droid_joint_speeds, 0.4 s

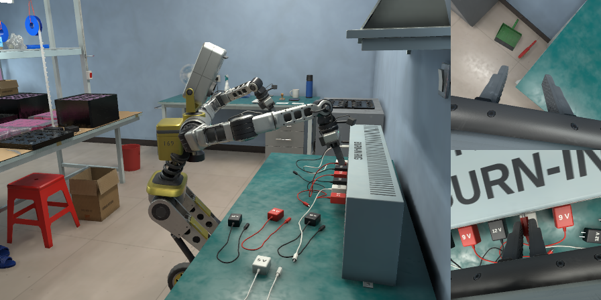R joints 113 46 -104 63 91 -82 33, 606 -383 174, 36 -11 -93, -29 -96 0, 10. L joints 117 75 -90 116 82 -90 51, 449 353 206, 54 11 -84, 20 -98 0, 54. Torso joints 277. Base. Camera 216 -1741 605, -2 96 -27, 100 2 -3

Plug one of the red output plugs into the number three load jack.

[-0.07, -0.13, 0.03, -0.29, 0.02, 0.02, -0.15, 1.00, -0.01, -0.01, 0.00, -0.01, 0.00, 0.00, 0.00, 0.51, 0.000, -0.001, 0.000, -0.001]
